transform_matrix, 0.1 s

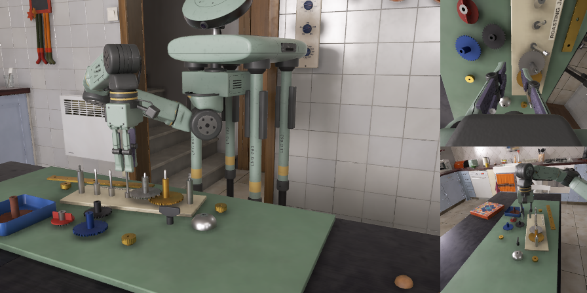R 669 111 142, -1 0 -100, -93 -36 1, 29. Base. Camera 1258 811 395, -79 -57 -24, -58 81 0
matrix: 0.359 -0.933 -0.006 0.669 -0.933 -0.359 -0.001 0.111 -0.002 0.006 -1.000 0.142; gripper: 0.029
base: 0.000 0.000 0.000

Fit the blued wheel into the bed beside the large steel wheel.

matrix: 0.359 -0.933 -0.001 0.724 -0.933 -0.359 -0.003 0.120 0.002 0.002 -1.000 0.132
